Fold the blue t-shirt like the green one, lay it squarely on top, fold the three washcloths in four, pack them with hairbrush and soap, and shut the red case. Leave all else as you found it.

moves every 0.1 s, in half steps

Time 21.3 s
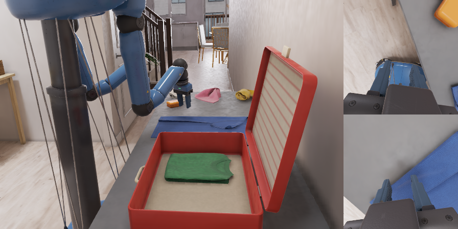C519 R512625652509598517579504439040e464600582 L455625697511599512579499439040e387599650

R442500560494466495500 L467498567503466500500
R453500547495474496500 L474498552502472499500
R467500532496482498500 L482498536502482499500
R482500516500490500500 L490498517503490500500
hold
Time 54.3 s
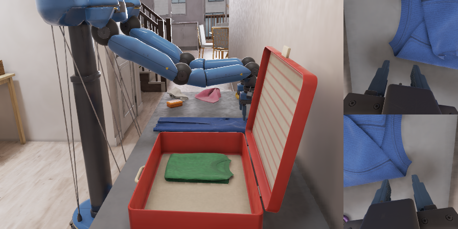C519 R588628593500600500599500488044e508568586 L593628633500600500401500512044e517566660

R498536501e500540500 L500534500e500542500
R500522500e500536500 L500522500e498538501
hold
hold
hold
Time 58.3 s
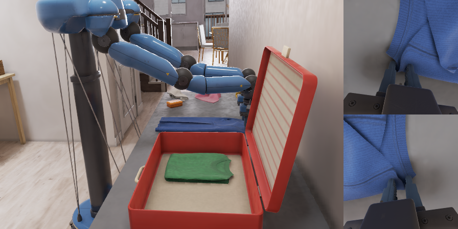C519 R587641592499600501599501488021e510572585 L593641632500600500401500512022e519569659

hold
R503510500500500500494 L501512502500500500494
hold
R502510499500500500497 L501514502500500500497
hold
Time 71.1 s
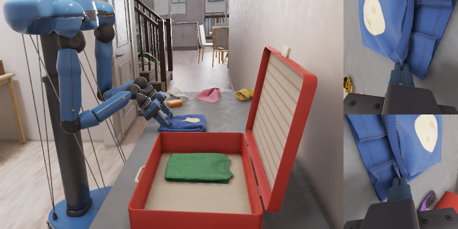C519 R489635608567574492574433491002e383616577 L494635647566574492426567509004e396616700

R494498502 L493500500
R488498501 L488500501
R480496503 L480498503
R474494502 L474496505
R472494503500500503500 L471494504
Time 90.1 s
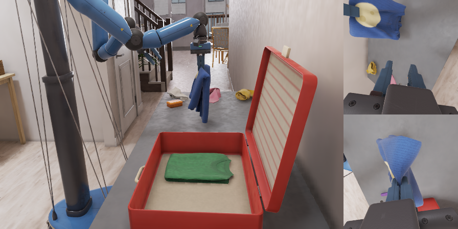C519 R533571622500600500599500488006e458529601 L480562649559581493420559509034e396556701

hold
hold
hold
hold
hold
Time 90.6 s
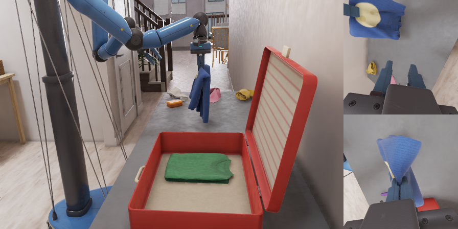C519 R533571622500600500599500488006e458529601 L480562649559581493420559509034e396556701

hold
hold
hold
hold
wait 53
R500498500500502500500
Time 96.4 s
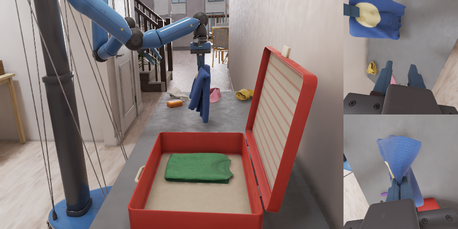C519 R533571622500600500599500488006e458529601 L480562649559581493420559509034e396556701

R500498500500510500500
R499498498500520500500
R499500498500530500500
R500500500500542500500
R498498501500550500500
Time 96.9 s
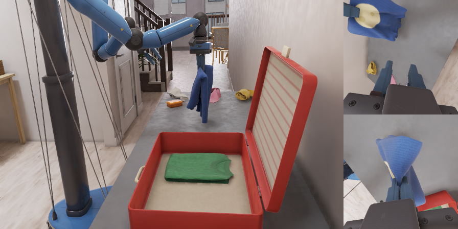C519 R533571622500600500592500460006e458529601 L480562649559581493420559509034e396556701

R498498501500554500500
R500500500500556500497
R500500500500556500500
R500498500501556502500
R500498500501556502500
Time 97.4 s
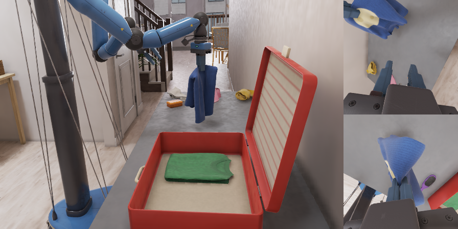C519 R533571622499600500559500419005e458529601 L480562649559581493420559509034e396556701

R500498500500556500500
R497500500500556500500
R497500500500556500500
R500498500500558500500
R500498500500558500500
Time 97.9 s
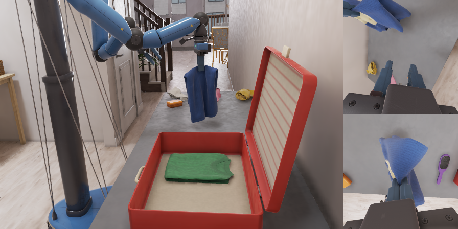C519 R533571622499600500508500400005e458529601 L480562649559581493420559509034e396556701

R500498500500556500500
R500500500500556500500
R500500500500556500500
R500498500500556500500
R500498500500556500500
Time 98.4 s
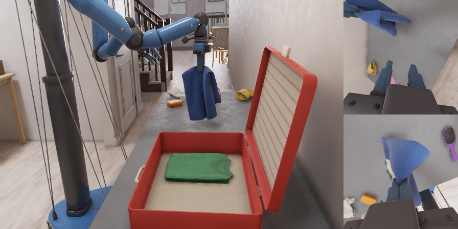C519 R533571622499600500455500411005e458529601 L480562649559581493420559509034e396556701

R498498501500556500500
R498500501500556500500
R500500500500556500500
R500498500500556500500
R500498500500558500500
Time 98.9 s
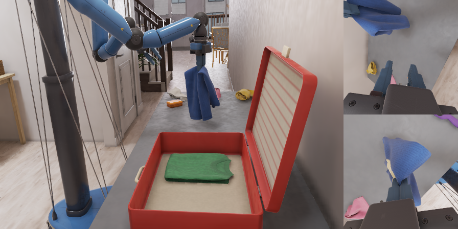C519 R533571622499600500415500447005e458529601 L480562649559581493420559509034e396556701

R500498500500558500500
R499498498500556500500
R499498498500554500500
R500500500500552500500
R500500500499546498500
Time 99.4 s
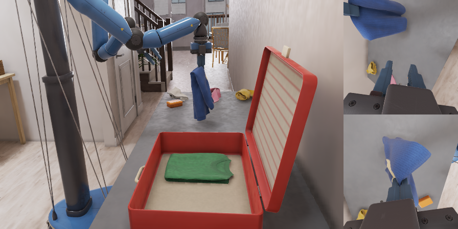C519 R533571622499600500400499496005e458529601 L480562649559581493420559509034e396556701

R498498501499536498500
R498498501500524500500
R500492500499512496500
R503482498499504488500
R504472499498502484500
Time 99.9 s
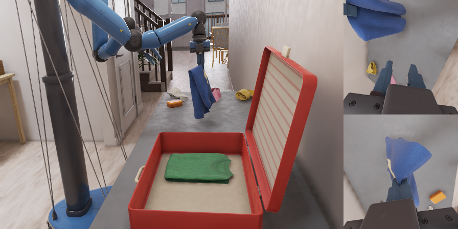C519 R534569622506600500401506512005e457530601 L480562649559581493420559509034e396556701

R504466499497500480500
R507464500498500477500
R507464500498500477500
R507462500496500478500
R506462498495500476500
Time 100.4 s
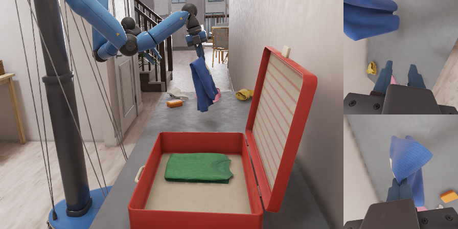C519 R536559621527596497404527511005e451535601 L480562649559581493420559509034e396556701

R507462500497500475500
R507464500498500477500
R504470499497500482500
R503478500498500487500
R502488499
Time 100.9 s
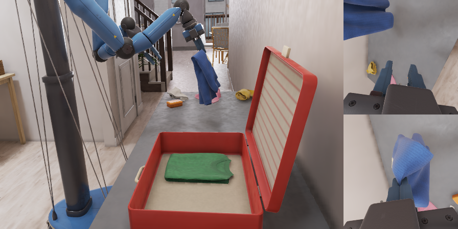C519 R537551621543590495410543510005e447538602 L480562649559581493420559509034e396556701

hold
hold
hold
R500498500
hold
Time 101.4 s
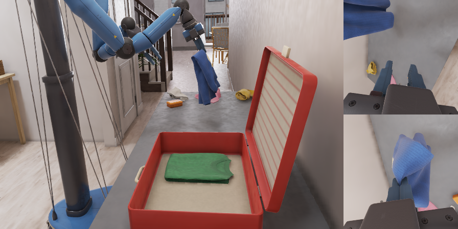C519 R537551621543590495410543510005e447538602 L480562649559581493420559509034e396556701

hold
hold
hold
hold
hold
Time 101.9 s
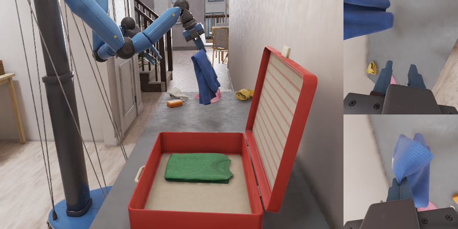C519 R537551621543590495410543510005e447538602 L480562649559581493420559509034e396556701

hold
hold
hold
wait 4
R514504499
R532510496
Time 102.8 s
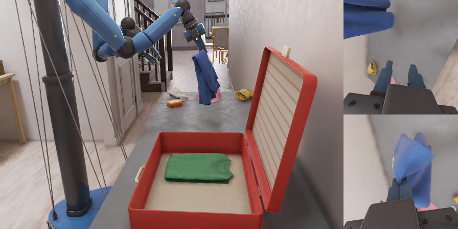C519 R540551621543590495410543511005e448538602 L480562649559581493420559509034e396556701

R547516493500500497500
R555522494
R558526494
R552528494
R545530494
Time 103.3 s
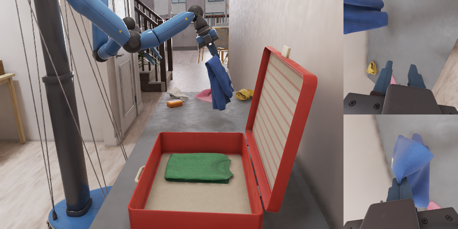C519 R554559619543590495411544511005e455531601 L480562649559581493420559509034e396556701

R539532496
R532532496
R526534495
R520536497
R512538499
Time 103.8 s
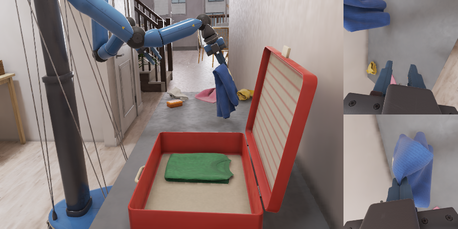C519 R562569618543590495411544511005e460527601 L480562649559581493420559509034e396556701

R503542500500502497500
R498544501499502496500
R497548502499500496500
R496552501
R493552500499500496500
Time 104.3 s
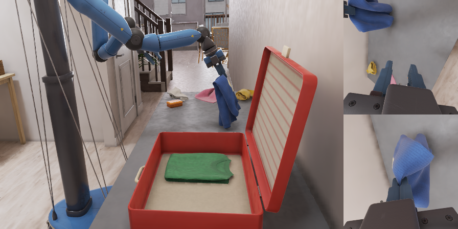C519 R562583618546589494412546511005e458529601 L480562649559581493420559509034e396556701

R493548500501500494500
R488546501501500494500
R484542502499500496500
R477538502499500496500
R470540503499500496500
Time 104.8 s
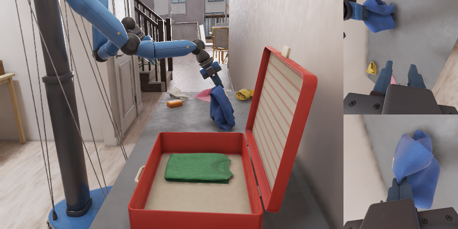C519 R557595619549587494414550511005e453534600 L480562649559581493420559509034e396556701

R465538506501500494500
R460536507499500496500
R459536505498500494500
R459534505
R459534505499500496500
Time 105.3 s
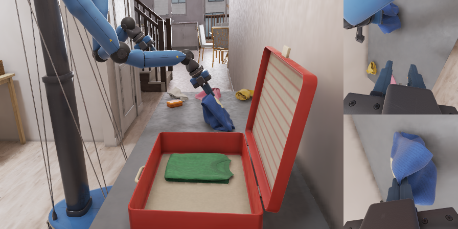C519 R546605620553584493416553511005e441542599 L480562649559581493420559509034e396556701

R461532504501500494500
R461532504501500494500
R462530506499500496500
R461530504499500496500
R461530504499500496500
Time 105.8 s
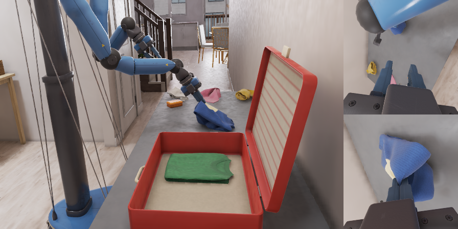C519 R535614622557582493419557511005e430549597 L480562649559581493420559509034e396556701

R459530505499500496500
R458528506499500496500
R456526505499500496500
R456526505499500496500
R456526505499500496500
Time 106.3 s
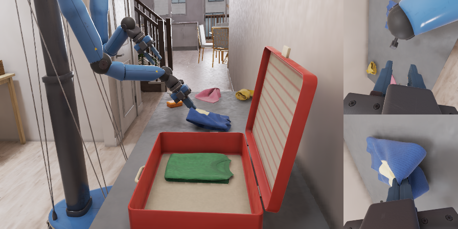C519 R523622623560580492421560510005e420553595 L480562649559581493420559509034e396556701

R456526505499500496500
R455524506499500496500
R456522505501500494500
R458522506
R455522506499500496500
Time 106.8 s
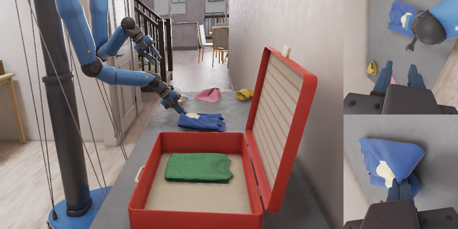C519 R511629625563577492423564510005e410555592 L480562649559581493420559509034e396556701

R453522507
R454520504499500496500
R454520504499500496500
R455518506499500496500
R464514504
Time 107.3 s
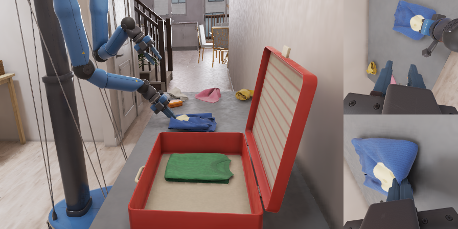C519 R498634626566574492426567509005e402557589 L480562649559581493420559509034e396556701

R474510502500500497500
R487504502
hold
hold
hold
R500500500
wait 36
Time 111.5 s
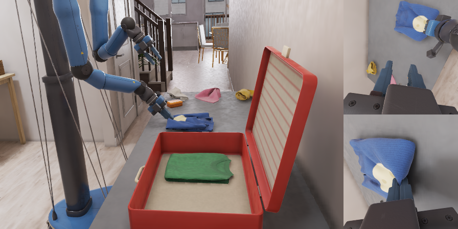C519 R496635627567574492427567510005e400557588 L480562649559581493420559509034e396556701

R493504500
R488508501
R487508499498498501500
R487508499
R486508501
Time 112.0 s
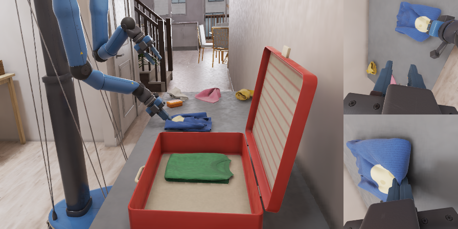C519 R493637627566574492426567508005e399557587 L480562649559581493420559509034e396556701

R488508501
R493504500
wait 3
R500500500
R500500500500500500529
R496498501
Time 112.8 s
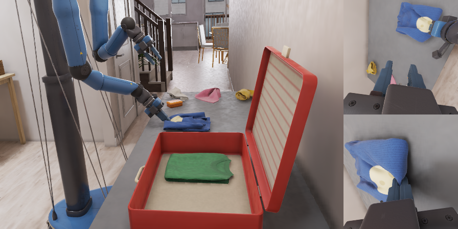C519 R491638627566574492426567508005e398557587 L480562649559581493420559509034e396556701

R491494502501500502500
R484492502
R477490502
R474488502
R477486502
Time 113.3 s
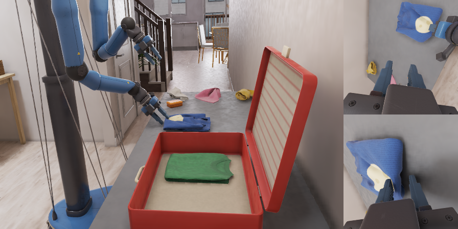C519 R487636627566575492426566509034e395557584 L480562649559581493420559509034e396556701

R480484503501500502500
R484482502501500504500
R484482499501500504500
R484480499502500506500
R488476497500500507500
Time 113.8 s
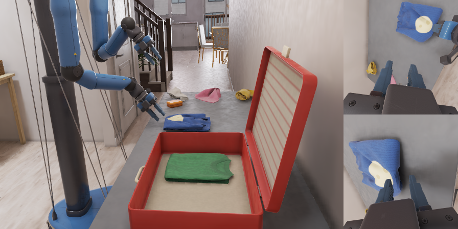C519 R482631628563577493423563509034e391557580 L480562649559581493420559509034e396556701

R488476494499500506500
R489474496501500504500
R491472494501500504500
R494474492499500506500
R498480494501500504500
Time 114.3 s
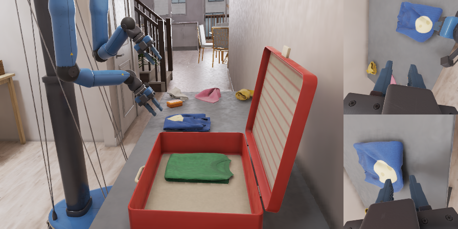C519 R479624626559581493420559509034e388556577 L480562649559581493420559509034e396556701

R500488497
hold
hold
R501498494497494502524 L502506503501500502524
R502496489494486505500 L506512505501500504500
